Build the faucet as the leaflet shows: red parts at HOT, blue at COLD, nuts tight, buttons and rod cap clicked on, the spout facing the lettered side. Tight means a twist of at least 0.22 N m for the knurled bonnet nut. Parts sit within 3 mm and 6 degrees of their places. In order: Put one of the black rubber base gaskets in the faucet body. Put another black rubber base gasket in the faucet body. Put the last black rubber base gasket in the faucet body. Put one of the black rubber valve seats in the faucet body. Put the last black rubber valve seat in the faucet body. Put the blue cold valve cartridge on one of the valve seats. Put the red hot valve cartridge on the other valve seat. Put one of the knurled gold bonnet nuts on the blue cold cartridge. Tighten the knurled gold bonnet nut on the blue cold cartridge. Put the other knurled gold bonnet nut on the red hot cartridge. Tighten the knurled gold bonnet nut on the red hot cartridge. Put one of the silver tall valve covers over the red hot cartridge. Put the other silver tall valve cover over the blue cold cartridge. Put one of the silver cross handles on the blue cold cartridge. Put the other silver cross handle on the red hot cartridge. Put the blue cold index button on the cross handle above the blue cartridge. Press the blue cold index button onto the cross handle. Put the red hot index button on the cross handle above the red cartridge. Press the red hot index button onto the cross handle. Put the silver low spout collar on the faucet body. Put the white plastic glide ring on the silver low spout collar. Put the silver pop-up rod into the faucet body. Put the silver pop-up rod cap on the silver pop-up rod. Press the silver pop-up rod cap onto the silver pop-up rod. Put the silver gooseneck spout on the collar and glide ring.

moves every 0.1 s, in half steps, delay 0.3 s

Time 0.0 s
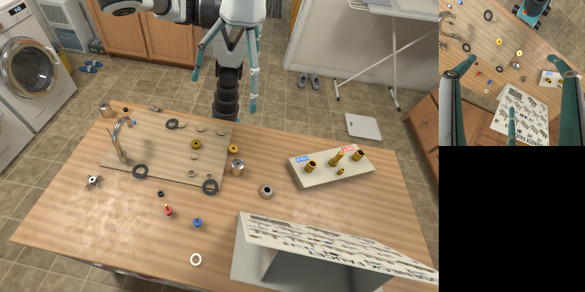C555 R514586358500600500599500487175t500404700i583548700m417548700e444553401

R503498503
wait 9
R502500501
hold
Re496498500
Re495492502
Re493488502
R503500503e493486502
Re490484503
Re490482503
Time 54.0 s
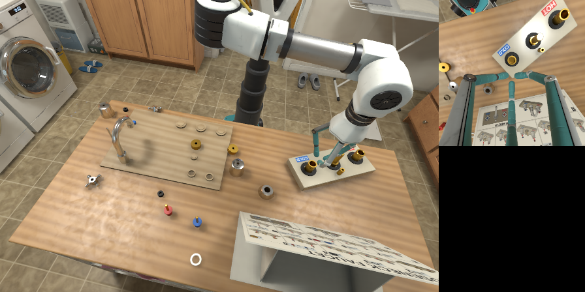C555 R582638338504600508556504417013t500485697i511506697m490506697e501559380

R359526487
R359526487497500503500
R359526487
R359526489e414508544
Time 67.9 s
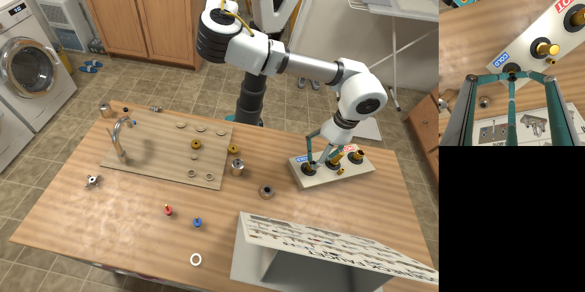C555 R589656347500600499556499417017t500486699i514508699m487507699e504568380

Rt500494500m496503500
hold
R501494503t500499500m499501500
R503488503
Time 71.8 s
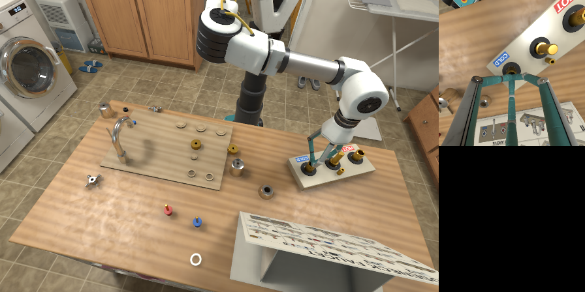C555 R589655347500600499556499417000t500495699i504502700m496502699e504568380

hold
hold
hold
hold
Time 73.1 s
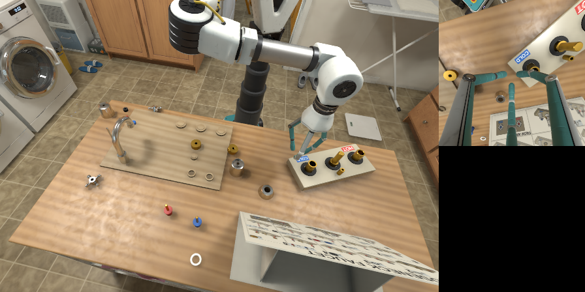C555 R572650354501600498556498417028t500479699i518510699m482510699e488565383

R366506560e374490576
R364506559
R364506559
R364506557
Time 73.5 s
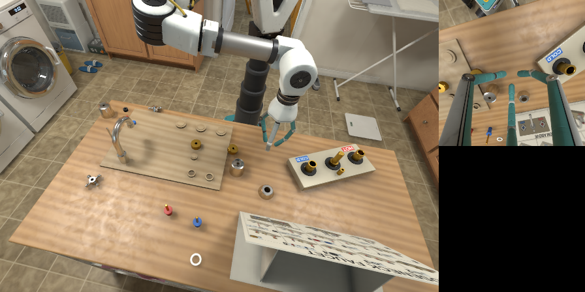C555 R550652363501600498556498417030t500479699i518511699m481510699e466565392

R366508558
R366508560
R366506558
R364506559
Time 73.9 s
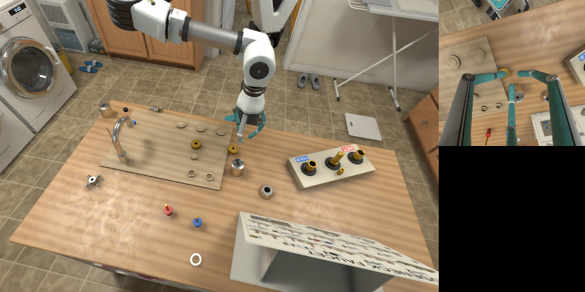C555 R528653372501600499556498417030t500479699i518511699m481510699e447564407

R364506559
R364506557501500503500
R366506558
R366506558e452478642
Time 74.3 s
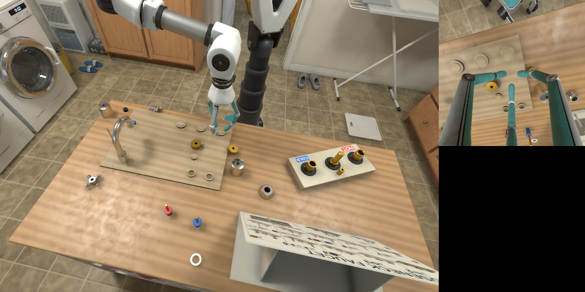C555 R506655381501600499556499417030t500479699i518511699m481510699e431562427

R366506558e460478649
R366506560e471478647
R364506559e482476643
R364506559e492476632
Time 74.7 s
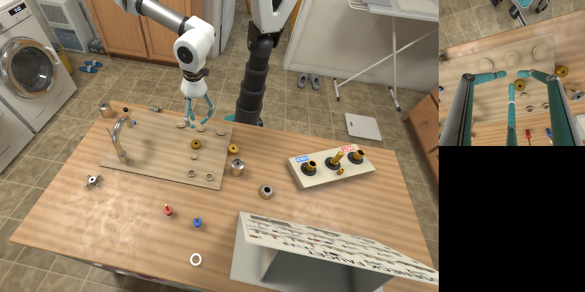C555 R484656390500600499556499417030t500479699i518511699m481510699e421559449

R364506559e499478624
R364506557
R364506557
R364506557e512478590
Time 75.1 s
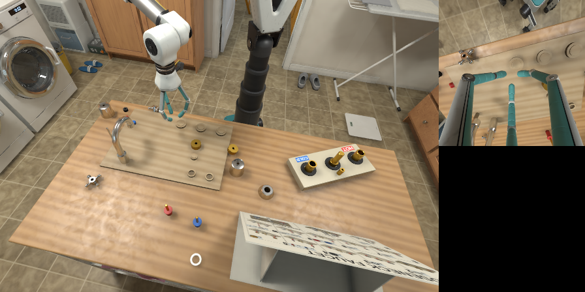C555 R462658399500600499556499417030t500479699i518511699m481510699e417555472

R364506557e514482580
R364506557e515488568
R366506558e515488557
R370506555e513492546
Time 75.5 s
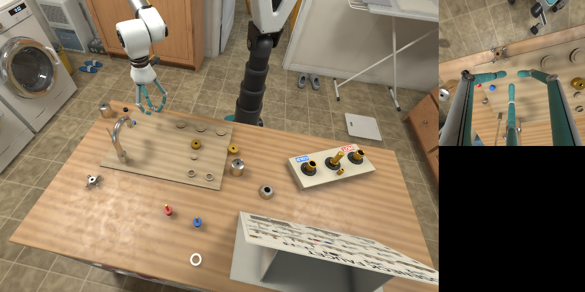C555 R440659408500600499556499417030t500479699i518511699m481510699e419551490

R377506551e509494531
R406516539e504502517
R439526526e499510502
R471524515
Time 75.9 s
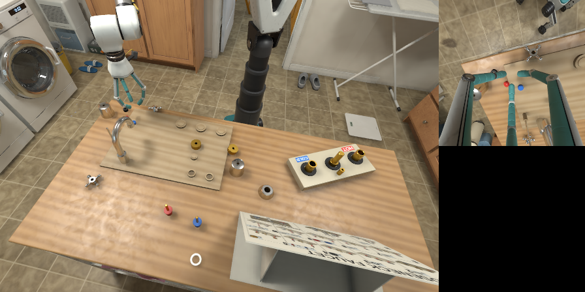C555 R418660418500600499556499417030t500479699i518511699m481510699e421549501

hold
hold
hold
hold
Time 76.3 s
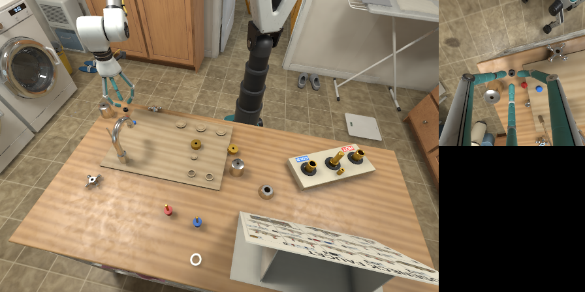C555 R407664422500600499556499417030t500479699i518511699m481510699e422549504

hold
R503498499
R503498497
hold
R503498497
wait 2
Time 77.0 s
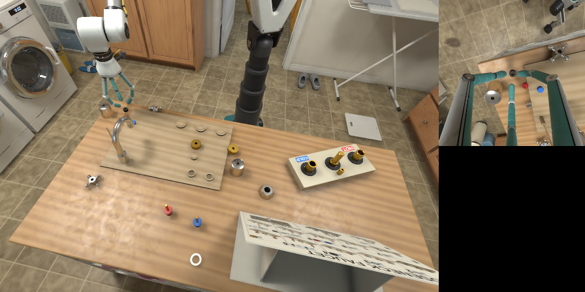C555 R407665422500600499556499417030t500479699i518511699m481510699e422549504

R503518497
R502538494
R503550493
R502546494
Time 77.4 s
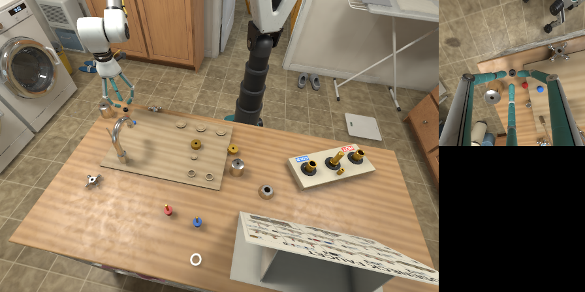C555 R407665422500600499556499417030t500479699i518511699m481510699e422549504

R503530499
hold
hold
hold
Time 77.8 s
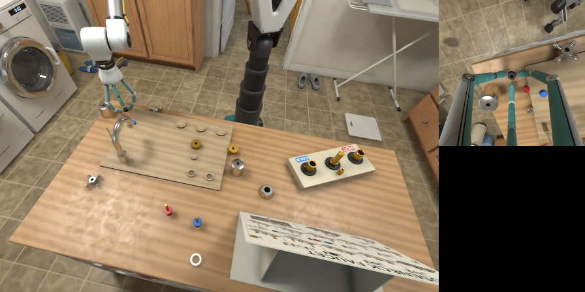C555 R407672421500600500556500417030t500479699i518511699m481510699e421551500

hold
R503498499502500501500t500505500i496497500m504498500
hold
Ri496497500
Rt500505500i495498500m504498500
Ri495498500
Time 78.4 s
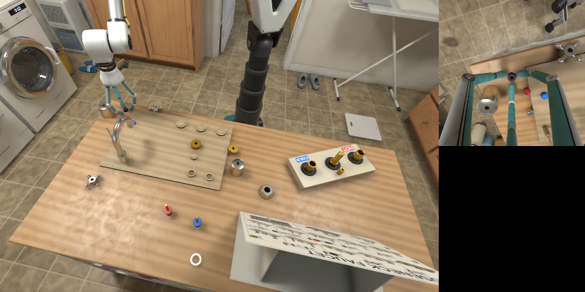C555 R407673421500600499556500417028t500480699i518510700m482510699e421551499

Rt500499500i499500500m504498500
Rt500499500m500500501
Rt500505498i494496497m504498498
R502496501t500511497i488493495m509495496
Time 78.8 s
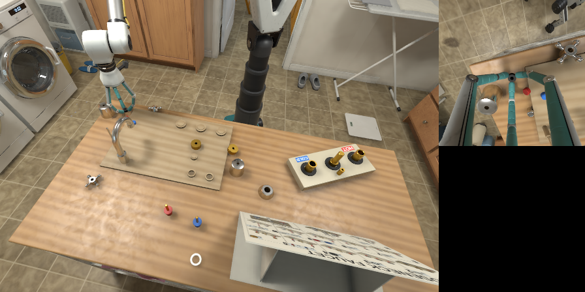C555 R407673421500600500556500417017t500485700i513508700m487507699e420551498

R502494501
R502486501t500508498m509495497
R504480501i490492496e500504504
R504470501
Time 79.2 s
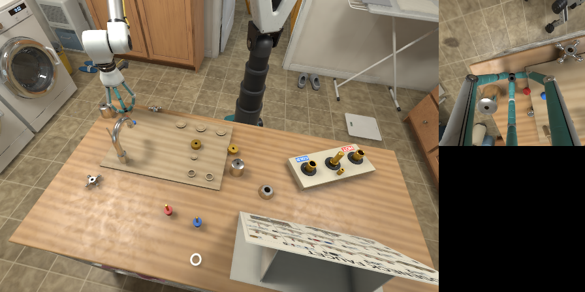C555 R407673421500600500556500417016t500486699i512508699m488507699e420551498

R504458501
R502458501
R502470501
hold
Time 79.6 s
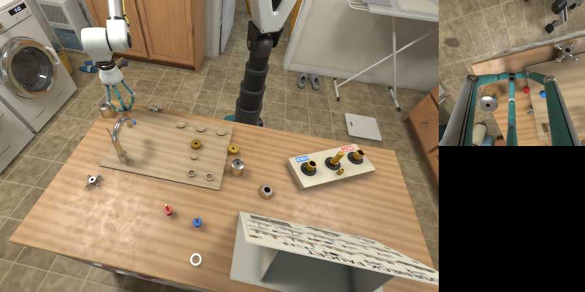C555 R407671421500600500556500417015t500486699i512508699m488507699e421551500

R503494499
R503496499
hold
R505496498
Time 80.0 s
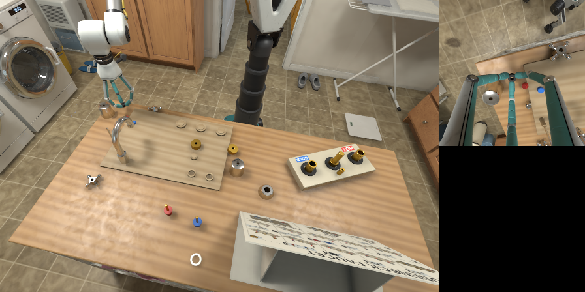C555 R407666421500600500556500417015t500486699i512508699m488507699e421549502

R523488492
R546480481
R580478464e493508478
R610480452i489494496m508496497e490512460
R630484441e486516447
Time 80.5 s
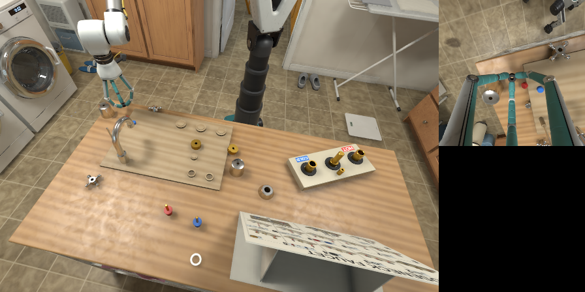C555 R408666421500600500556500417015t500486699i512508699m488507699e421549502

R640486438e485516428
R642486437e485520421
R642486437e486524413
R641486439
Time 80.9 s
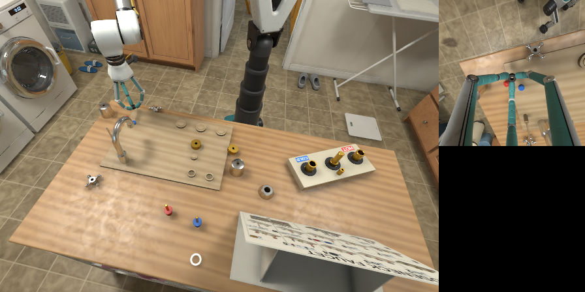C555 R422663414499600500556500417015t500486699i512508699m488507699e420550497

R643486441
R644488444
R647488447
R648488450
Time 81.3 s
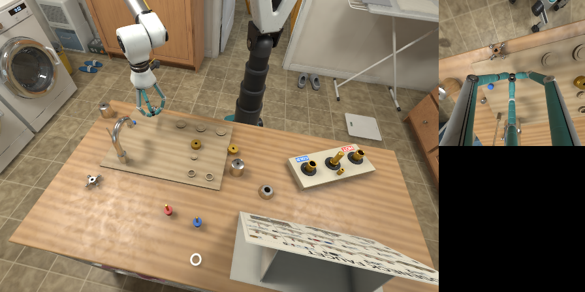C555 R445661403499600500556501417015t500487699i512508699m488507699e418553484

R648486454
R649486457
R650486461
R650486466
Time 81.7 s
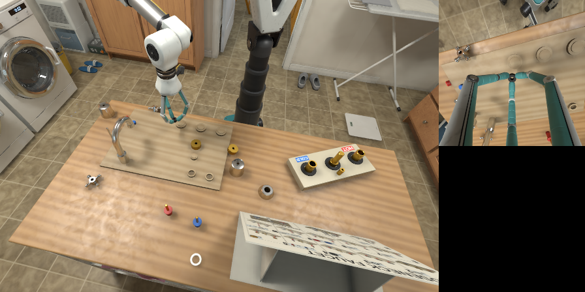C555 R468659394499600500556501417015t500487699i512508699m488507699e418556465

R651486470
R652486473e567518365
R651486475
R651486475
